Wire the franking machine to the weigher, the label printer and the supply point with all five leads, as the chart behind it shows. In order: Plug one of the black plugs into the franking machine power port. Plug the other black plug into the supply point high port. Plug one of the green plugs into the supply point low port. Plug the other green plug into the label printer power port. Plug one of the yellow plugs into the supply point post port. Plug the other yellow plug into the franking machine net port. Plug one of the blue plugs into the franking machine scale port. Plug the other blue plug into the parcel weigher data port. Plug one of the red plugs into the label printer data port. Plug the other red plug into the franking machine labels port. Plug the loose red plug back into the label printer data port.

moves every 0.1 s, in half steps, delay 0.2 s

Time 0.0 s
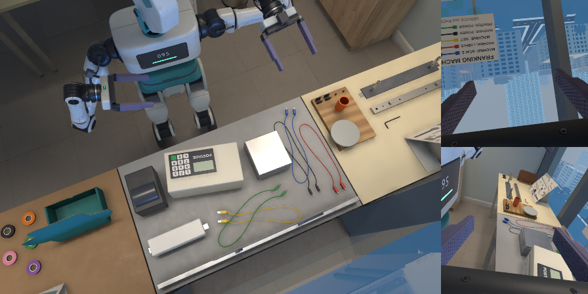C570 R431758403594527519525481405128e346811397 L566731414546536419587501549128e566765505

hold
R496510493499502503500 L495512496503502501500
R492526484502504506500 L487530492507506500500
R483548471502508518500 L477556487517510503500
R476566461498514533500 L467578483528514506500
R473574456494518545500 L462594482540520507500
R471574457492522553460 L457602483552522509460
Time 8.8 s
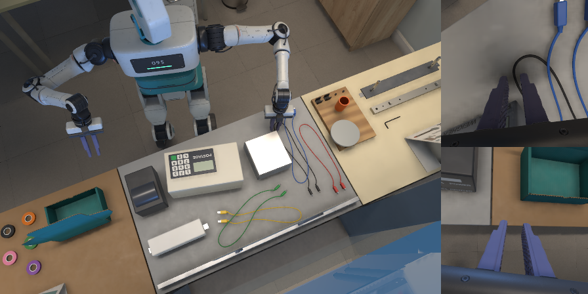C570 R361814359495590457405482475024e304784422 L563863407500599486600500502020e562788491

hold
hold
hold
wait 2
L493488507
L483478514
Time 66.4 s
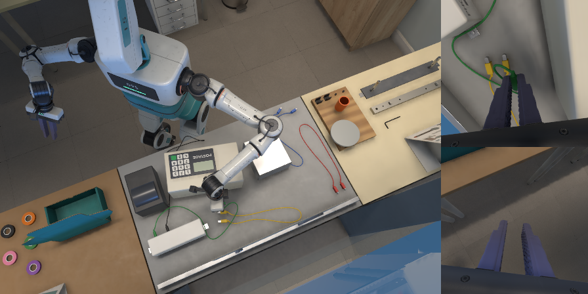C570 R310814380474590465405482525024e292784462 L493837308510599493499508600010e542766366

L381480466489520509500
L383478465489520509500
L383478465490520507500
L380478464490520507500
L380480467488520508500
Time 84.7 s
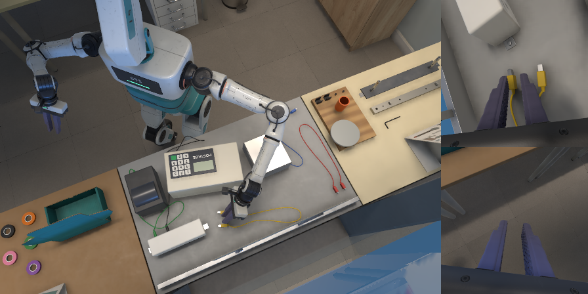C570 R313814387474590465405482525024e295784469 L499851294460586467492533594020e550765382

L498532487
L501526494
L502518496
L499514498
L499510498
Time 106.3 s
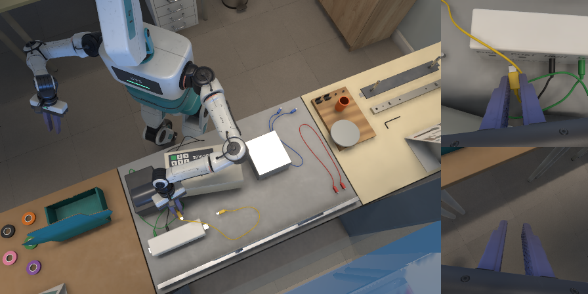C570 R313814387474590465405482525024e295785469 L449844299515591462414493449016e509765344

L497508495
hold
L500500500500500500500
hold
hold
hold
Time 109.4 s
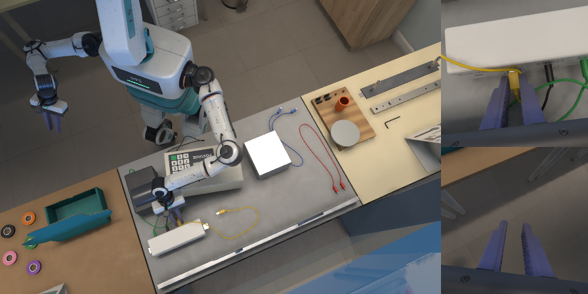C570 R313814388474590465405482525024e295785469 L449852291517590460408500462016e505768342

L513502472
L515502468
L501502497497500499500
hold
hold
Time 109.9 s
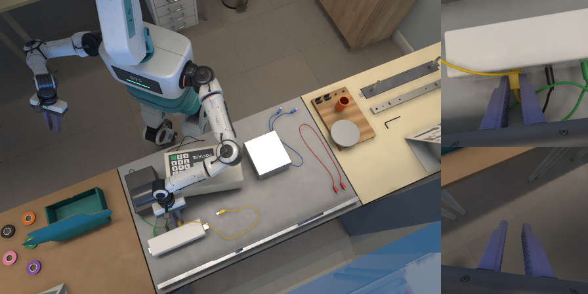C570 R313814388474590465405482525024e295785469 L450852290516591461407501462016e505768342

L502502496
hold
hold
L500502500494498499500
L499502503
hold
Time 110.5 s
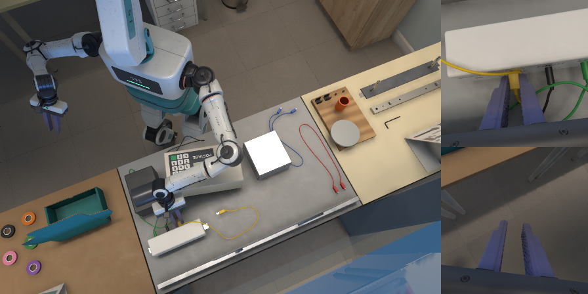C570 R313814387474590465405482525024e295785469 L450852290517590460407500462016e505768342

hold
hold
L499500503502500499514
hold
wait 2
L500500500
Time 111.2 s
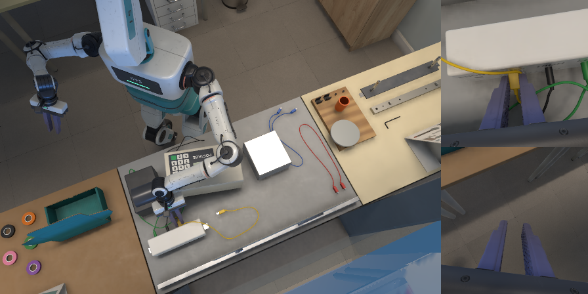C570 R313814387474590465405482525024e295785469 L450852290518589458408500462016e505768342

hold
L501492504499498503500
L502476513502494506500
L512464518503486512500
L527460523507476524500
L543466525509466532500
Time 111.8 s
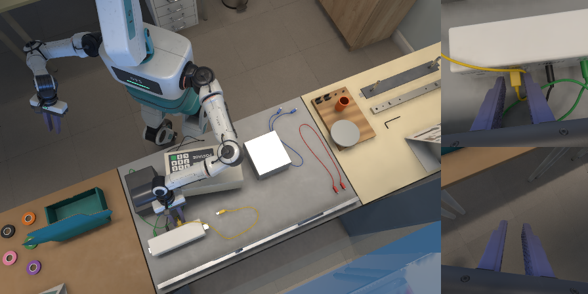C570 R313814387474590465405482525024e295785469 L450850292516590459408498460030e506767343

L553474522514458536500
L555478519517454537490
L556482516519454536500
L558486515520454534500
L558490515524454532500
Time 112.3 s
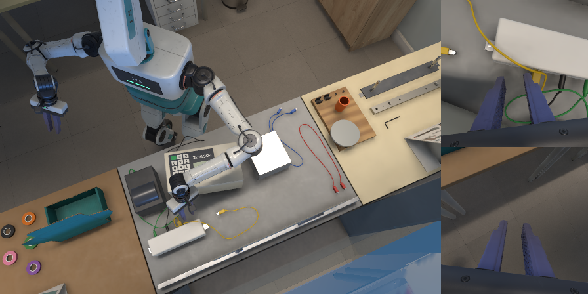C570 R313814387474590465405482525024e295785469 L461841298501596471430480431030e526765353

L555496514525454531500
L555500514529454529500
L554504512532454527500
L552510514534456526500
L551512512535456525500
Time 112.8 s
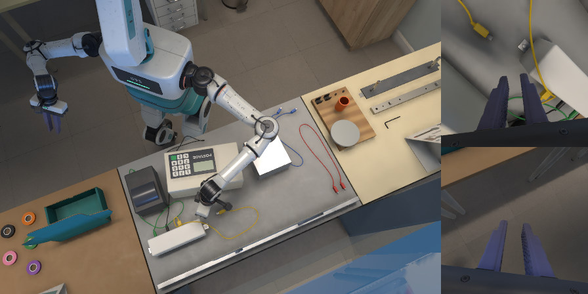C570 R313814387474590465405482525024e295785469 L477839302479597489474483405020e540765366

L550512510539458522500
L550516510541460518500
L547520510543460517500
L540526500539466515500
L530536487531474511500
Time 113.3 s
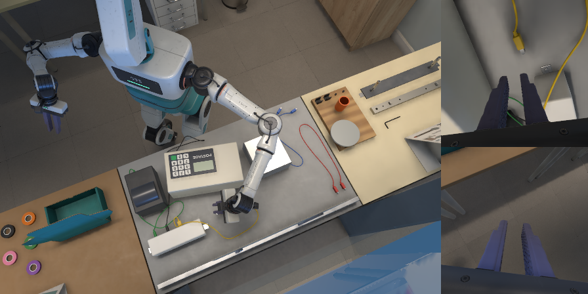C570 R313814387474590465405482525024e295785469 L491842305458590509515517403020e542767369

L517540482521482506500
L505532482511492502500e464514467
L501520487
hold
hold
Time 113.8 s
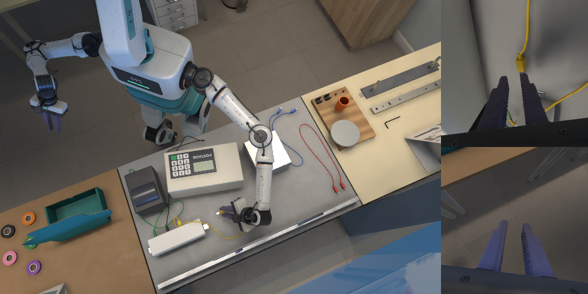C570 R313814387474590465405482525024e295785469 L497851303446582522532543416020e533772360

hold
L501514497499496498500
L499528496497494499500
L499530498497496499500
L498524501
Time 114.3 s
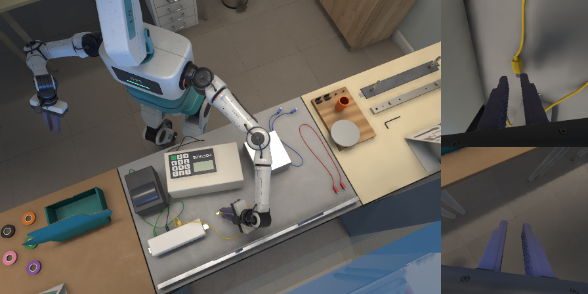C570 R313814387474590465405482525024e295785469 L497853302447582521533543416020e532773359

L498520504
L499514503
L500510500
L500508500
L496504505
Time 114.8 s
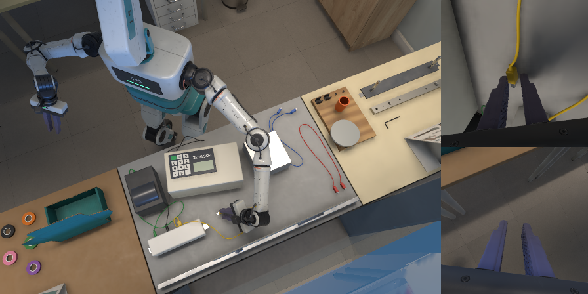C570 R313814387474590465405482525024e295785469 L497859302447582519535542416020e532775359

L495502511
L494504513
L496506512
L497506509
L497506509
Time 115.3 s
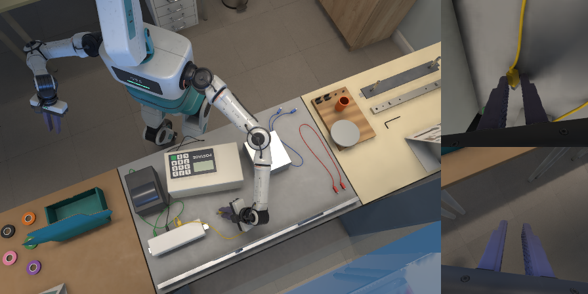C570 R313814387474590465405482525024e295785469 L496860304446582519535542416020e534775360

L496504512
L496502515
hold
L499502506
hold
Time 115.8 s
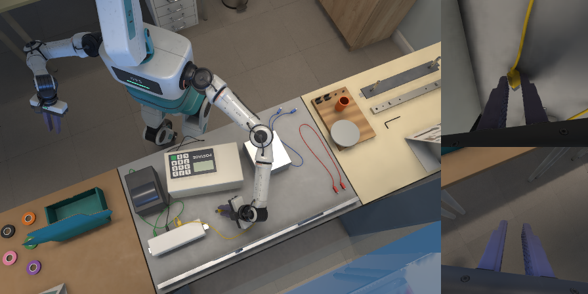C570 R313814387474590465405482525024e295785469 L495860306446582518535541416020e536774362

L499500503500500500493
hold
hold
L502502499500500500504
hold
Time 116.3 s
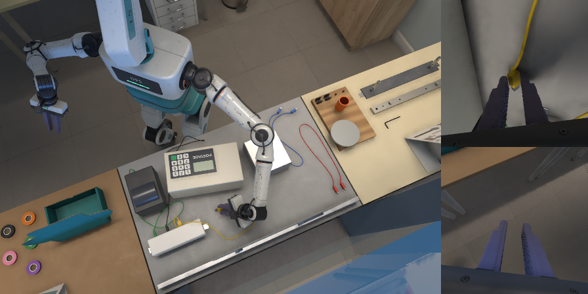C570 R313814387474590465405482525024e295785469 L495860307447582518535541416020e536774363

hold
L499506503502500499500
hold
L502508499492500496500
L503510493477500491500
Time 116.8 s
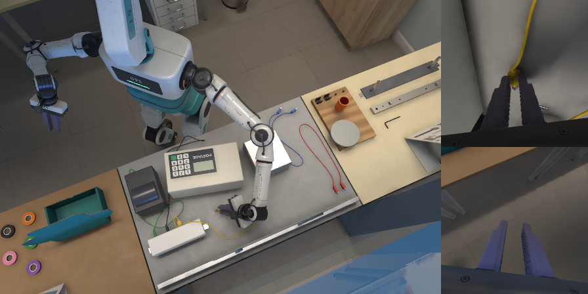C570 R313814387474590465405482525024e295785469 L495860307446582519535542416015e536774363

L506514487467500486500
L508518483465500483500
L508520480465500483500
L513526472463500484500
L511528476471500488485
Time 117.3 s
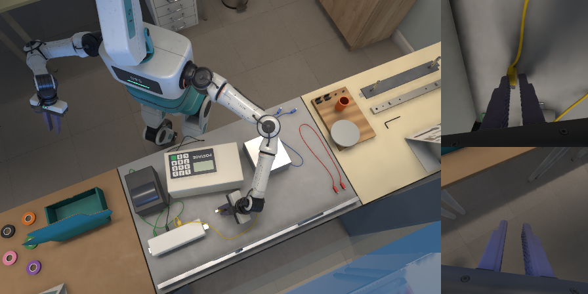C570 R313814388474590465405482525024e295785469 L496859305455589499538518409016e545769372

L509528482483500492500
hold
L510530486
hold
hold
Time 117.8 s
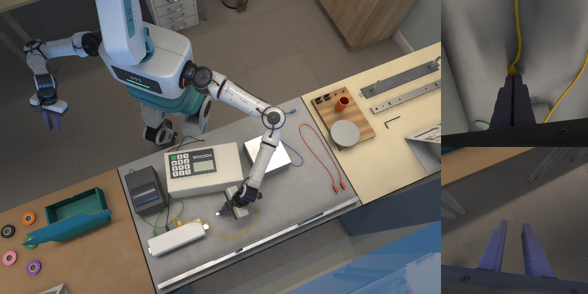C570 R313814388474590465405482525024e295785469 L496859302460590485538501408000e547768376

hold
hold
L502506496500500500500
hold
hold
L501506497499500498500
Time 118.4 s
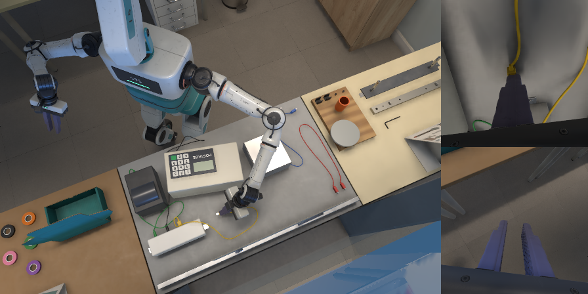C570 R313815387474590465405482525024e295785469 L496859302459590486538503407000e547768376

L500500500500500500500
hold
hold
hold
hold
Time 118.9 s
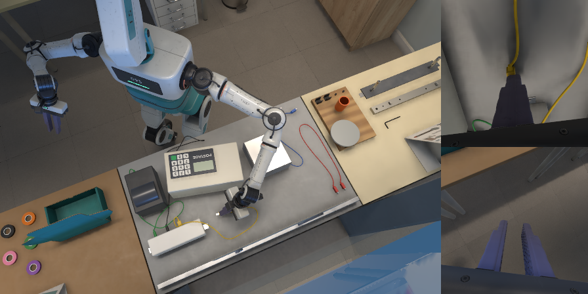C570 R313814387474590465405482525024e295785469 L496859302459590485538502407000e547768376

L500502500500500500526
hold
hold
hold
hold
hold
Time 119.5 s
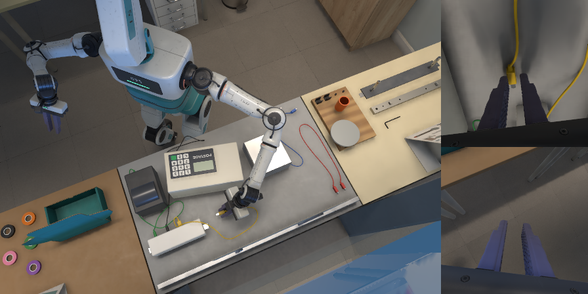C570 R313814387474590465405482525024e295785469 L496859302459590485538502407026e547768376

L502500499499500498500
L505498497498498497500
L508490497507498500494
L509474503522498507500
L510466508535500513500
L509464511544500516500
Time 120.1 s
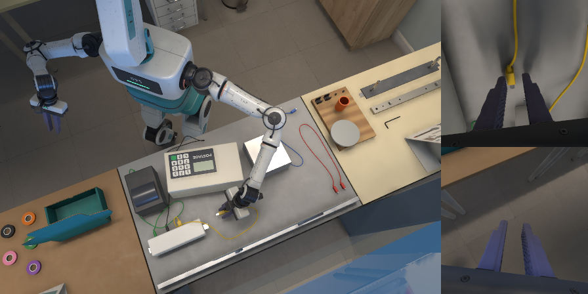C570 R313814387474590465405482525024e295785469 L497858302460591486539503408026e547768376

L504480502542500516500
L500504486528500510500
L498522479515500504500
L499524484506500501500
L498516489
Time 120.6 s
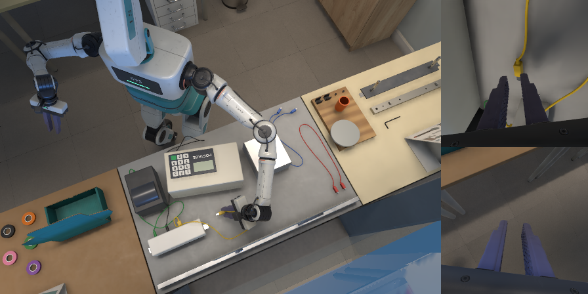C570 R313814387474590465405482525024e295785469 L499852302448584516536538415020e537772363

L499506496
hold
hold
hold
hold
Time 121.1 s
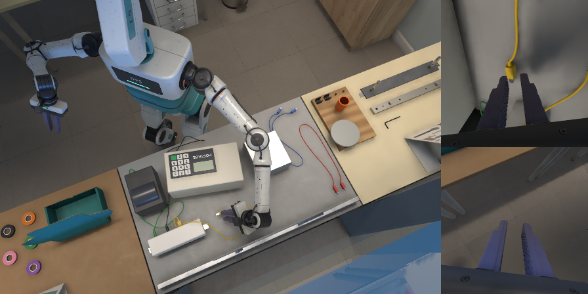C570 R313814387474590465405482525024e295785469 L499855299448583518536541416020e532775358

hold
L501502497
hold
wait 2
L494498506502502503500
L488500510503504505500
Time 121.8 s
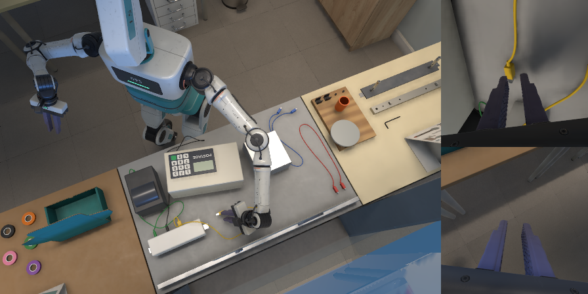C570 R313814387474590465405482525024e295785469 L499856299448583518536540416020e531775358

L489510509
L494520506
L498518504
L499514503
L500510500
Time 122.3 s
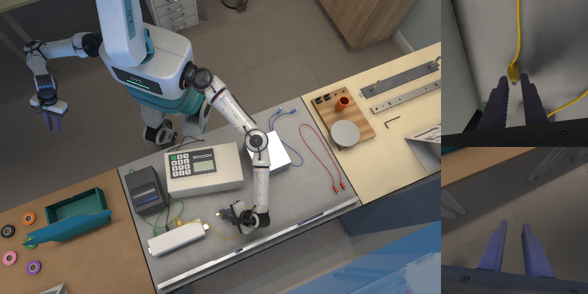C570 R313814387474590465405482525024e295785469 L497858301446582520534542416020e531776358

L500508500
hold
hold
hold
hold
L498504504
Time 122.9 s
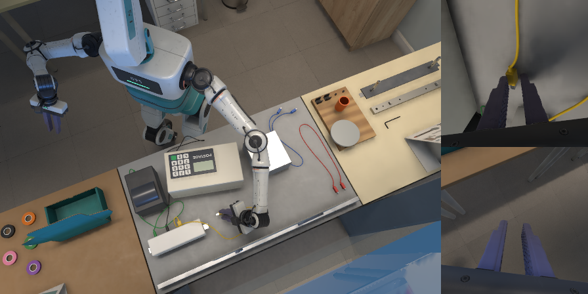C570 R313814387474590465405482525024e295785469 L497860301446582520534542416020e530777358

L497504509
L496506512
L496508512
L495508511
L498506508
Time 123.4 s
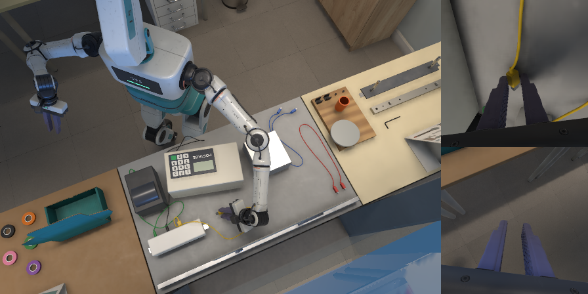C570 R313814387474590465405482525024e295785469 L496860303446582520534542416021e532777359

L499504506
hold
L499502503502502499500
hold
hold
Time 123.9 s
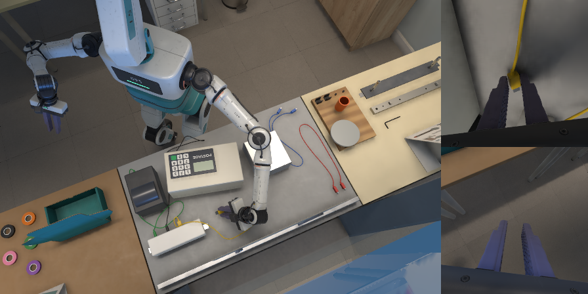C570 R313814387474590465405482525024e295785469 L495861304446582519534542416020e534776360

L499502503500500500495
hold
hold
L499502503
hold
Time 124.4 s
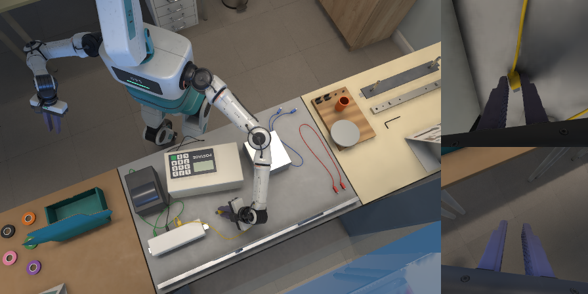C570 R313814387474590465405482525024e295785469 L495861305447582520534542416020e534776361

hold
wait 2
L499502498487500494500
L501504497471500488500
L503506491464498485500
L507508481464498485500
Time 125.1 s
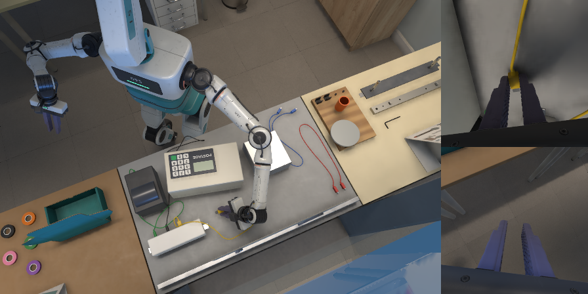C570 R313814387474590465405482525024e295785469 L495861305448584517534539414017e536775362

L510510475465500487500
L509510477466500489500
L507506486478500493500
hold
hold
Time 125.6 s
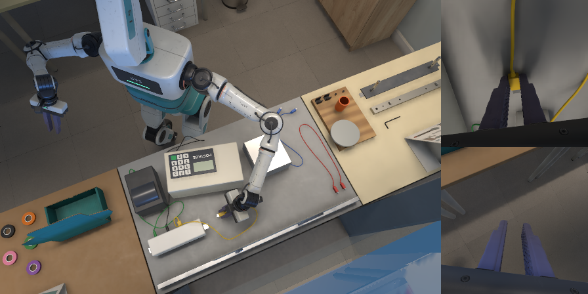C570 R313814387474590465405482525024e295785469 L496862301460591488537504407017e545769374

L501504497500500500492
L501504497500500500492
L501504497500500500492
hold
hold
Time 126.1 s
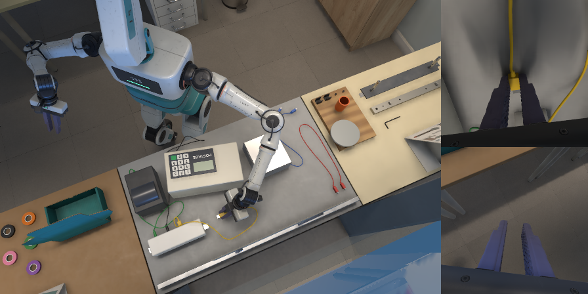C570 R313814387474590465405482525024e295785469 L497862301461591485537501407016e546769374

hold
L502484499
L498462501
L489436505499494498500
L483420514501488494500
L474406519501482490500
L467402527497478485500
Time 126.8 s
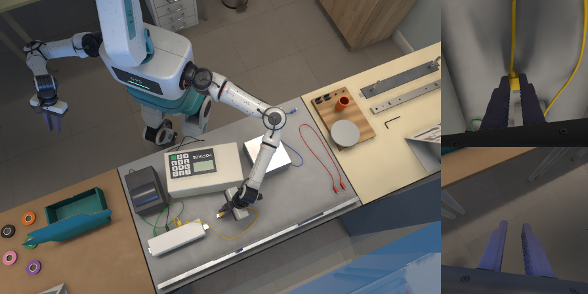C570 R313814387474590465405482525024e295785469 L496855301461591484539500408016e548767377

L464402529493474478500
L462404530491470475500
L454412535489468476500
L444422542488468482500
L434432549492470491500
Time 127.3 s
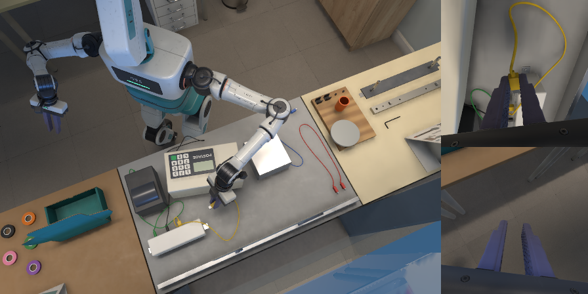C570 R313814387474590465405482525024e295785469 L487828308482594472557487419016e550764382

Re500502500 L425444557497472502500e462488443
L415458563504474514500
L408468568510476522500
L403478571518478527500
L402482572522478529500
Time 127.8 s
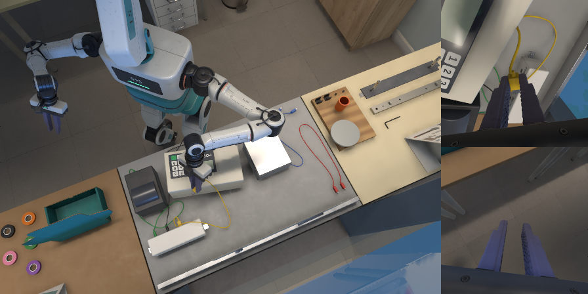C570 R313814387474590465405482525024e295785469 L469811322495593463577480439016e542762369

L403484574520480527500
L404486573519480521500e441482450
L408488571516478513500
L411490568512478507500
L424492560508482504500
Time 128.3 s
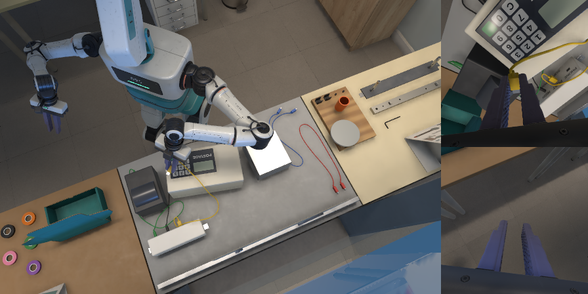C570 R313814387474590465405482525024e295785469 L442805341479595476589508456016e529759356

L440492547505488504500
L457494533504492502500
L473498520503494501500
L487500509
hold
